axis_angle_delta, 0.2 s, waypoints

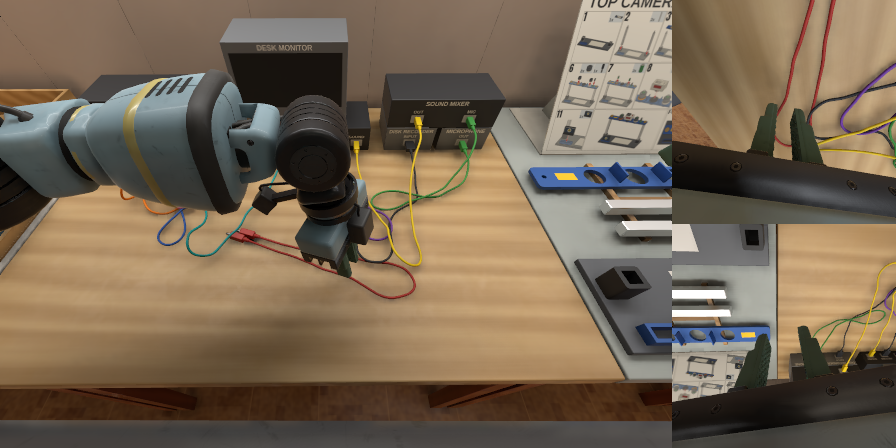R 463 -388 233, 25 7 -97, -26 97 0, 32. L 425 -17 53, -8 -19 -98, 92 -40 0, 17. Base. Head 0 53. Camera 210 0 433, 60 0 -80, 0 -100 0

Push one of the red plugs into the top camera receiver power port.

left position: 0.2 -0.1 -2.7
base: 0.0 0.0 0.0
head: 0.0 -0.1
